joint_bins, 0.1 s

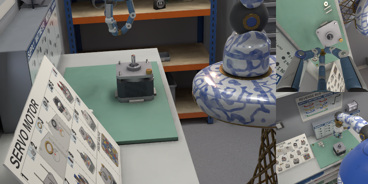R joints 8 7 8 106 0 67 -123, 448 -6 225, 0 1 -100, -54 84 1, 13, tips 0 -12 146, 14 8 146, -13 8 146. Torso joints 536. Base. Camera 451 1180 583, -4 -90 -43, -100 7 -5

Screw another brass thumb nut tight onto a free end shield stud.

132 131 128 132 127 121 101 0 128 128 128 127 127 127 128 128 128 128 128 128 128
